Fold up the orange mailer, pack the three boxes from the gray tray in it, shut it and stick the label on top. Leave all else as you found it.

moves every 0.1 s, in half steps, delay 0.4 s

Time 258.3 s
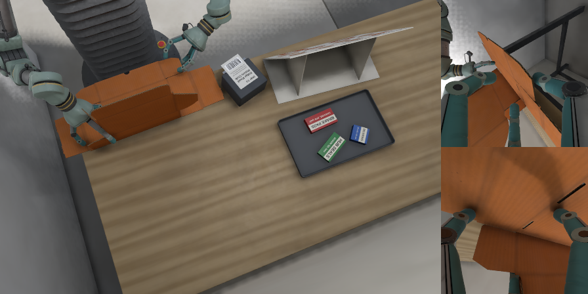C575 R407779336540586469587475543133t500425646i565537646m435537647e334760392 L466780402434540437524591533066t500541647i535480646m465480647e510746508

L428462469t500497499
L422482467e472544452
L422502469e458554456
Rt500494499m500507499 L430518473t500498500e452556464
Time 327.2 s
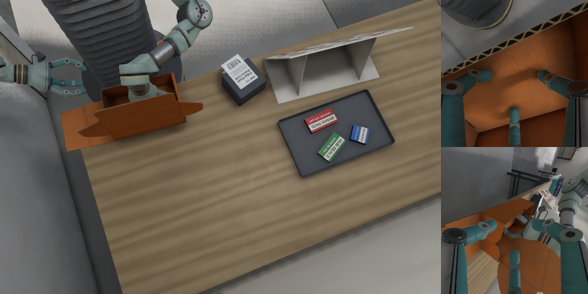C575 R389759374589545508545412483064t500460646i535520646m465520647e290752413 L445784362500600499593500537083t500549646i543477645m456475646e487733418

R488638514466536476500e621558671
R488638512466536476500e631544641
R490630512468534478500e631534605
R494594510476524484500
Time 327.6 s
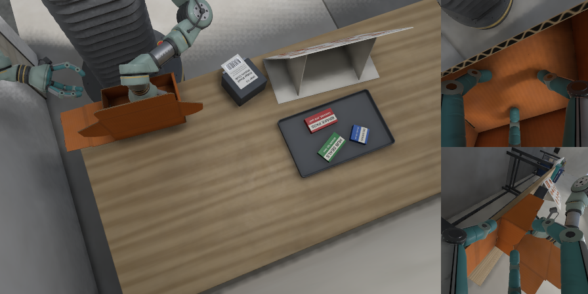C575 R387777375594532488531405491064t500460646i535520646m465520647e299766444 L445784362500600499593500537083t500549646i543477645m456475646e487733418

R500552508486514492500
hold
hold
hold
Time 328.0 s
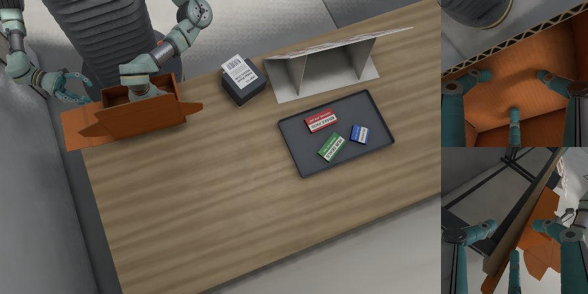C575 R385797377593515467517402503064t500460646i535520646m465520647e319772463 L445784362500600499593500537083t500549646i543477645m456475646e487733418

hold
Rt500517500i519511500m499500500
hold
Rt500514500i518510500
R500498500i509505499
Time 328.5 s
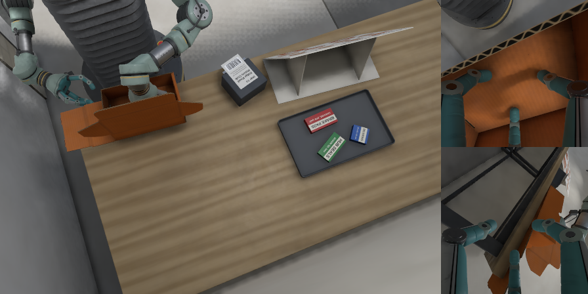C575 R385799377592513464516402505064t500460646i535520646m465520647e322773465 L445784362500600499593500537083t500549646i543477645m456475646e487733418

hold
hold
Ri501501500
hold
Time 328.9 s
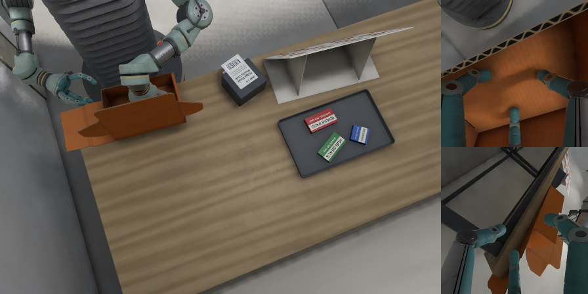C575 R385799377592514464517402505068t500477647i554531647m465520647e321773465 L445784362500600499593500537083t500549646i543477645m456475646e487733418

hold
R524498494500502500500
R544498488
R564498483502504500500
R568498481
R570498481502504500500
R566494483502504502500
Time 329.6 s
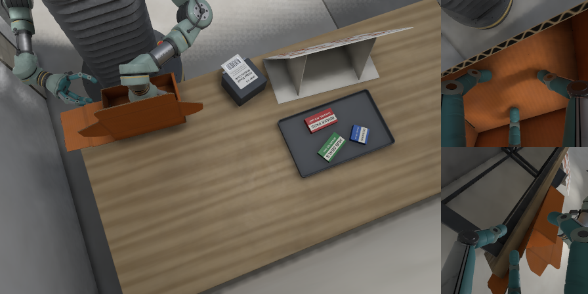C575 R386799376592514464517402505070t500477647i557533647m464520647e323773464 L445784362500600499593500537083t500549646i543477645m456475646e487733418

R544480490504510504500
R522464500506516508500m500501500
R502450506508520512500e504490544
R496444508508522516500m500502500e492488542
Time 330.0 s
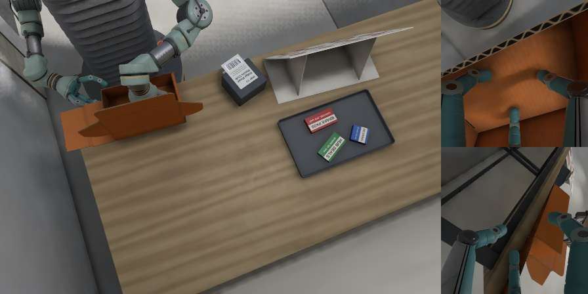C575 R397799373591514462517401504070t500477647i557533647m464520647e331775462 L445784362500600499593500537083t500549646i543477645m456475646e487733418

R494436502504520526500m499503499e498492530
R496430496500514538500m499504499e498498506
R502424482494498548500m499506499e482510450
R508426468492482554500m498507500
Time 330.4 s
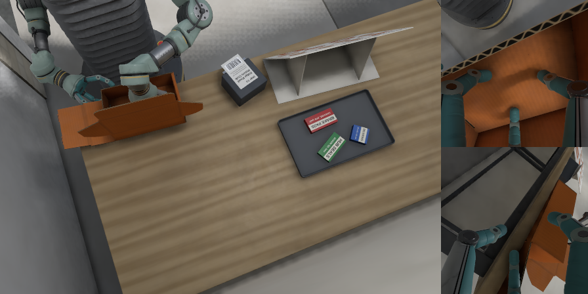C575 R401794373587519455521402499070t500477647i557533647m465520647e333774468 L445784362500600499593500537083t500549646i543476645m456475646e487733418

R510438462490474546500m498509501
R512452464490474536500m498510502
R514462468488474528500m500508503
R518466470488474524500m501504503
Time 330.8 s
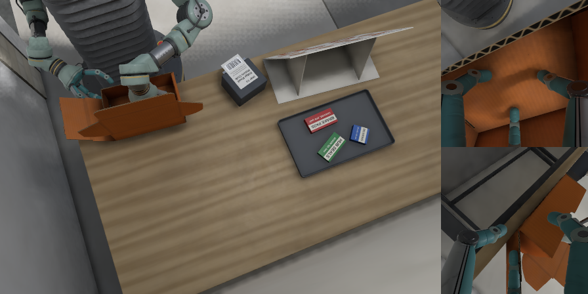C575 R400784372579537451541409498070t500477647i557533647m464519645e331775463 L445784362500600499593500537083t500549646i543476645m456475646e487733418

R518468468486476516500m503498502
R520472464486480508500m504492499e497494424
R522474462486482502500m503489497e503494438
R522476464486484498500m499492497
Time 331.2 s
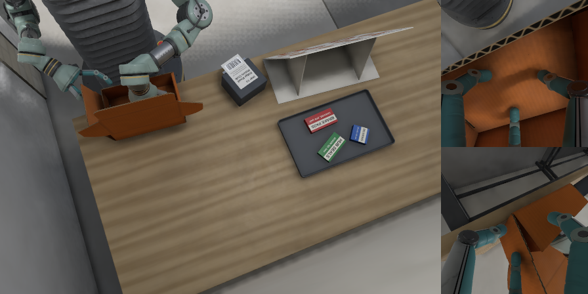C575 R402777366577550460558419511073t500477647i557533647m463526648e326776443 L445784362500600499593500537083t500549646i543477645m456475646e487733418

R516482474490488498500m497497496
Rm495504497
Rm494513499
Ri495501501m495519501
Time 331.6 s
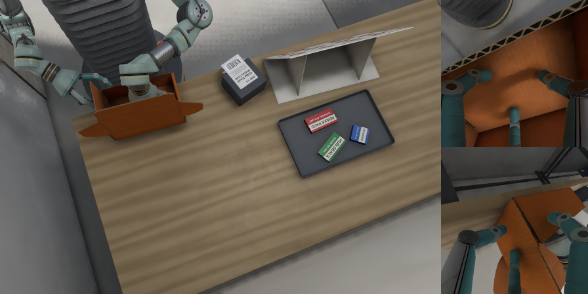C575 R405772360579551465560423524067t500477647i557533647m467516647e325775432 L445784362500600499593500537083t500549646i543477645m456475646e487733418

Ri492501501m499518502
Ri489502501m507513502
Ri487501502m512505503
Ri484501501m510499503
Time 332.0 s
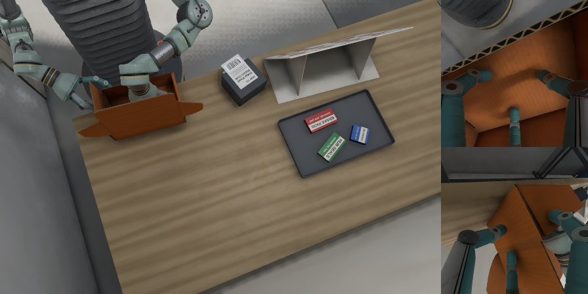C575 R406771358580549466558424529073t500477647i560532646m462519644e325774430 L445784362500600499593500537083t500549646i543477645m456475646e487733418

hold
hold
hold
hold
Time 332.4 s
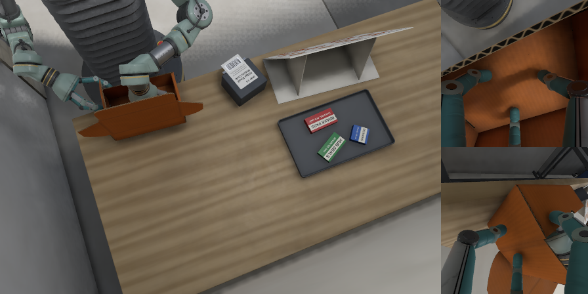C575 R406771358580549466558424529076t500477647i559534646m463530647e325774430 L445784362500600499593500537083t500549646i543477645m456475646e487733418

R504496500492504498500
R504492500484506496500
R508488498482496494500
R512488494482484494500
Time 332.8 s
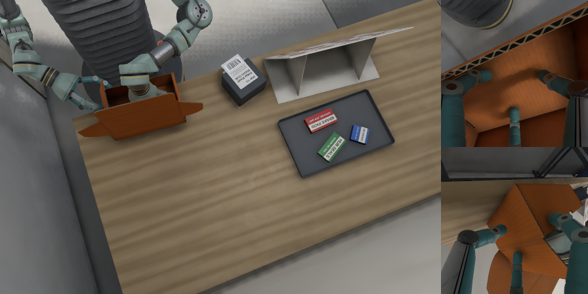C575 R406770358581548466558424529074t500477647i556535646m463528649e325774430 L445784362500600499593500537083t500549646i543477645m456475646e487733418

R518490490484474494500
R520490490488472498500e482488452
R522492492494474508500
R522492494502478522500
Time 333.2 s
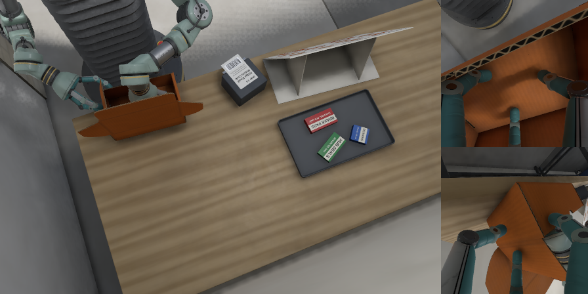C575 R406769358582544463556425535071t500477647i555535646m466525649e324775432 L445784362500600499593500537083t500549646i543477645m456475646e487733418

R520494494506480532500
R518496494508484538500
R516498494510488542500
R516500494510490546500
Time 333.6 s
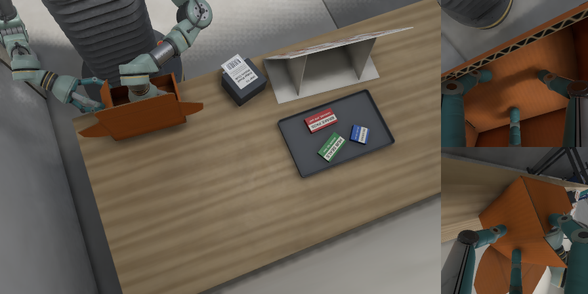C575 R408768357587542473550428548069t500477647i555535646m468524648e321772423 L445784362500600499593500537083t500549646i542477645m456475646e487733418

R516502494510492546500e523452394
R516504494508492548500e531448396
R514504496508494552500e539442398
R514506496506496556500
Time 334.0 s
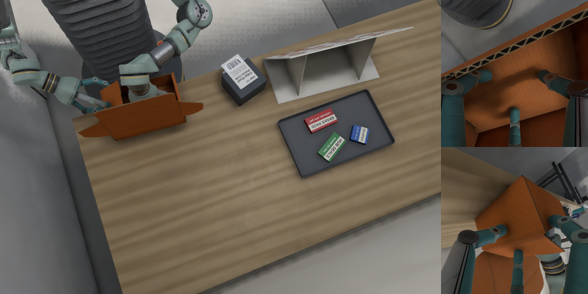C575 R411768357577562484561438550069t500477647i553537646m470527648e320765406 L445784362500600499593500537083t500549646i542477645m456475646e487733418

R514506496504498558500i506493500m493490497
R514508494502498558500i510488500m488489496
R512510494502498554500i511488500m485491496
R508512496506498550500t500501500i509490500m488490496
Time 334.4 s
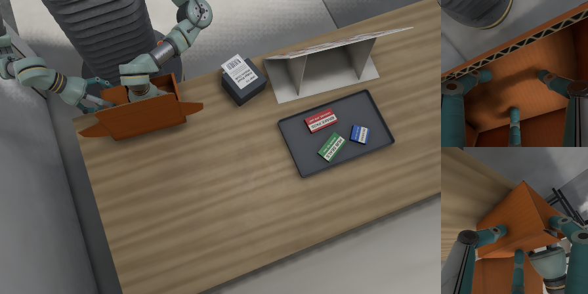C575 R412769357561579490571452551070t500477647i552538646m470528648e325756390 L445784362500600499593500537083t500549646i542477645m456475646e487733418

R506514498508500546500i499501501m495491499
R506516498508500542500t500502500i494506501m505494502
R506518496510500538500
R506522498512500532500t500500499i495505500m513508504
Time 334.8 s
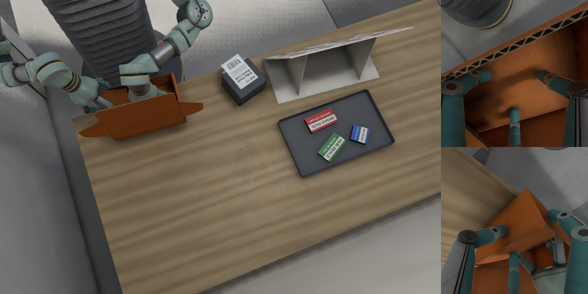C575 R414771356531595493582477552077t500477647i564525646m456519644e334745376 L445784362500600499593500537083t500549646i542476645m456475646e487733418

R502528502510500524500i495504499m517508503e538488488
R498534506506502518500i493504499m518508502e526506502
R494540508504504514500t500499500i491503499m519503499
R494538508502504512500i492500500m512496497
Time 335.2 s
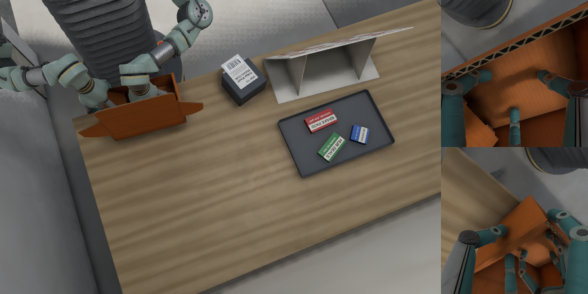C575 R414773356513599496585491552074t500478647i559531647m457516646e342736368 L445784362500600499593500537083t500549646i542476645m456475646e487733418

R496528506t500500501i495497501m499490497
hold
hold
hold
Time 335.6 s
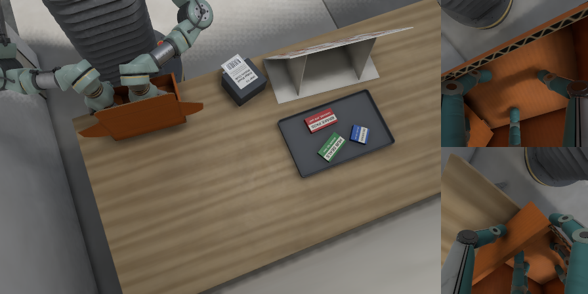C575 R413778357503600500586498551068t500477646i554536645m475529648e345737369 L445784362500600499593500537083t500549646i542476645m456475646e487733418

hold
Rt500516499i510497501m506491503
Ri513495500
Rt500516498i514495500
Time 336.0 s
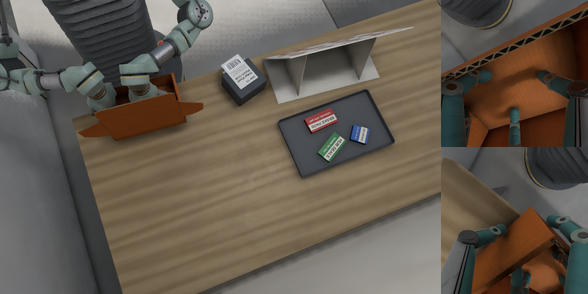C575 R413781357500600500586500551063t500477647i552534646m473521645e346738369 L445784362500600499593500537083t500549646i542476645m456475646e487733418

R500502500t500520494i508497499
Rt500524490i498501500
Rt500527485i492503500
Rt500530480i491504501
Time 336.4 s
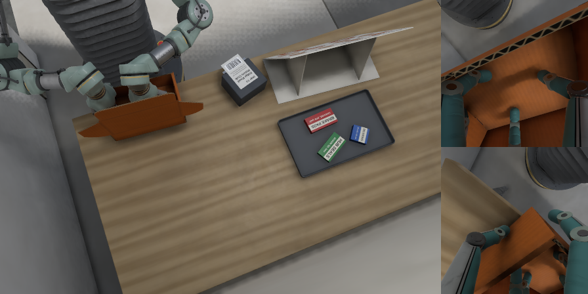C575 R412781357500600500586500550063t500484649i564530647m475520649e346738369 L445784362500600499593500537083t500549646i542476645m456475646e487733418

hold
Rt500509495i495501500
Rt500512492i493500500
Rt500517489i492498500
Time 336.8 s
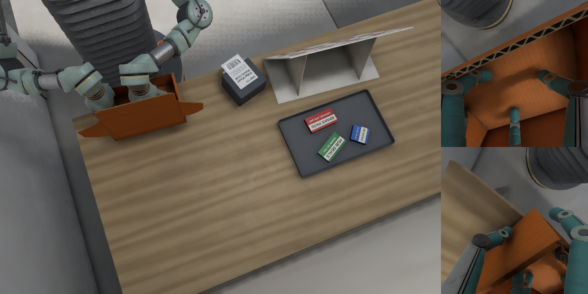C575 R411781356500600499586500550059t500490648i560532647m475525649e345738369 L445784362500600499593500537083t500550646i542477645m456476646e487733418

Rt500524484i493498500
Rt500528481i496498501
Ri499498502
R508500504502504500500
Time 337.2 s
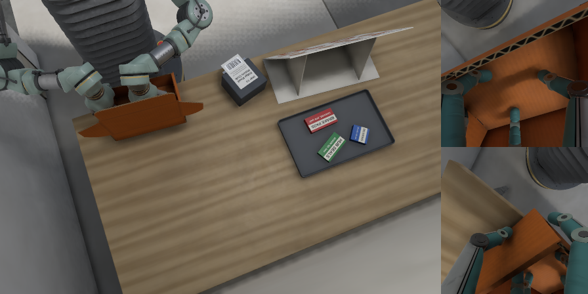C575 R412781357500600499586500551057t500488647i554533646m475524649e345738369 L445784362500600499593500537083t500549646i542477645m456475646e487733418

R506500504502506500500
R502498502504508498500
R500498502504510496500
R498498500504512496500
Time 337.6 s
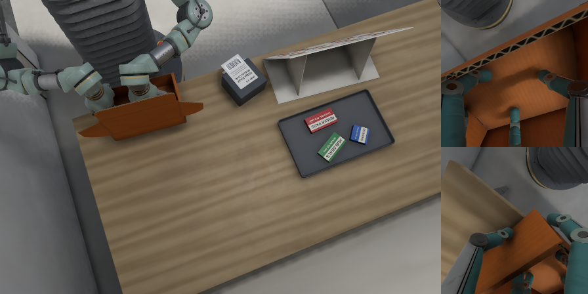C575 R411781356501600499586500550057t500489647i555533647m475525649e345738369 L445784362500600499593500537083t500550646i542477645m456475646e487733418

R496498500504512494500
R496496500504512494500t500506499i501499500
R494496498504512494500t500509498
R494496498504512496500t500512497i501498499
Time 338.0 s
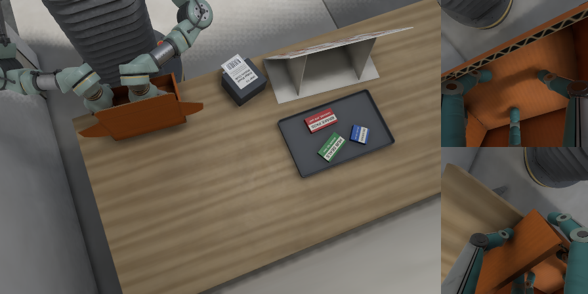C575 R411781356503600500589497546058t500491646i556533647m475527649e343738370 L445784362500600499593500537083t500549646i542477645m456475646e487733418

R490496496502512496500t500515493
R490496498502510496500t500517491i499499499
Rt500516489i498500500
hold
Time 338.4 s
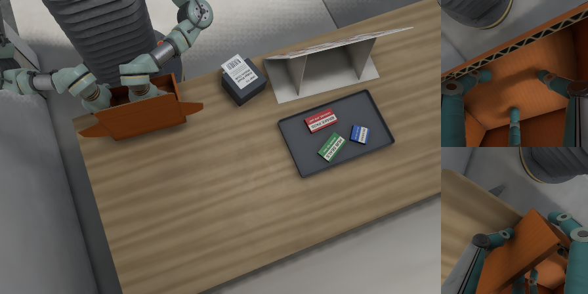C575 R410781356506600502591494541058t500493647i558532646m476528650e341739370 L445784362500600499593500537083t500549646i542476645m456475646e487733418

R498496500
hold
hold
hold
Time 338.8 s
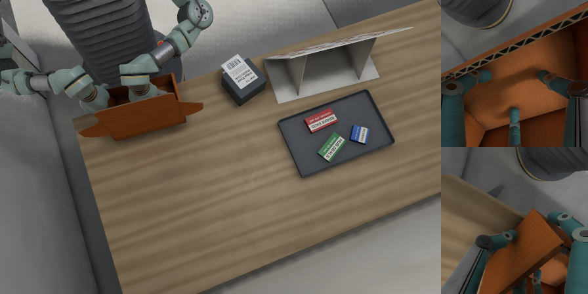C575 R409781356508600503592492538055t500497645i557532646m476531650e339739370 L445784362500600499593500537083t500549646i542476645m456475646e487733418

R498494498500504498500
R496492498
R492490498500506498500
R492490496500506498500
R492488496500506498500
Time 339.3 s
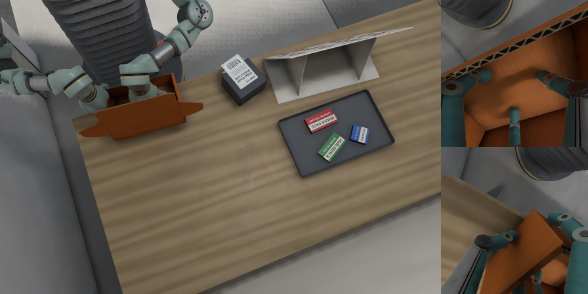C575 R409781356508600503592492538055t500498644i557532646m476531650e339740371 L445784362500600499593500537083t500549646i542476645m456475646e487733418

R492488496500506498500t500494503i500501501
Rt500488505i500501502
Rt500484506
Rt500493502i500500501
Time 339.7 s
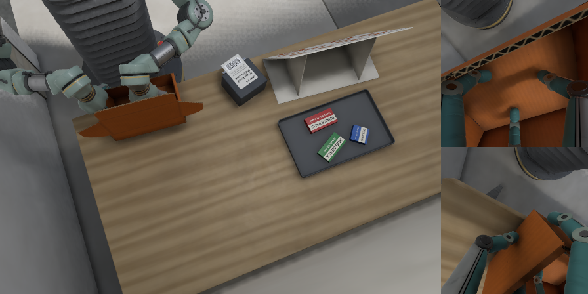C575 R408781356509600503593491536053t500501642i556532646m476530650e337739371 L445784362500600499593500537083t500549646i542476645m456475646e487733418

Rt500503499i500499499
Rt500508497
hold
R492494496498502504500
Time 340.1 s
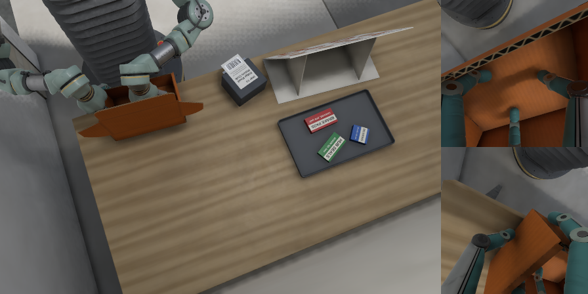C575 R408780356510599503593490534061t500488647i557533647m475528650e337739370 L445784362500600499593500537083t500549646i542476645m456474646e487733418

R492492496496502508500
R492488494496502514500t500501500
R490486494494502516500
R490486494494502518500
